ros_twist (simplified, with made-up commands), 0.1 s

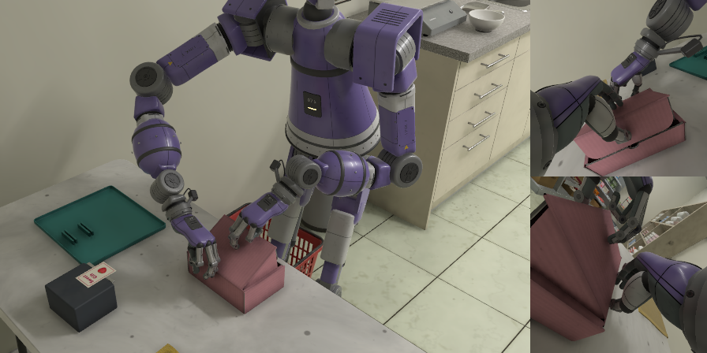R 482 -45 64, 28 21 -94, 14 96 25, 30, tips 15 25 124, 23 71 125, 6 69 125, -10 40 66. L 380 7 115, 19 -25 -95, -95 20 -24, 52, tips 15 -10 124, 24 -75 125, 6 -77 125, -10 -41 63. Base. Camera 1358 671 1054, -72 -44 -54, -54 84 2

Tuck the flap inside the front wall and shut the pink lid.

right_twist: {linear: {x: 0.000, y: 0.000, z: 0.000}, angular: {x: 0.00, y: 0.00, z: 0.00}}
right_gripper: {position: 0.011}
right_thumb: {thumb_x: 0.011, thumb_y: 0.101, thumb_z: -0.030}
right_index: {index_x: -0.001, index_y: -0.060, index_z: -0.010}
right_middle: {middle_x: 0.000, middle_y: -0.049, middle_z: -0.020}
right_ring: {ring_x: 0.000, ring_y: 0.000, ring_z: -0.010}
left_twist: {linear: {x: -0.010, y: 0.006, z: -0.012}, angular: {x: -0.03, y: -0.17, z: 0.00}}
left_gripper: {position: 0.050}
left_thumb: {thumb_x: 0.000, thumb_y: 0.000, thumb_z: 0.000}
left_index: {index_x: 0.000, index_y: 0.000, index_z: 0.000}
left_middle: {middle_x: 0.000, middle_y: 0.000, middle_z: 0.000}
left_ring: {ring_x: 0.000, ring_y: 0.000, ring_z: 0.000}
cmd_vel: {linear: {x: 0.000, y: 0.000}, angular: {z: 0.00}}
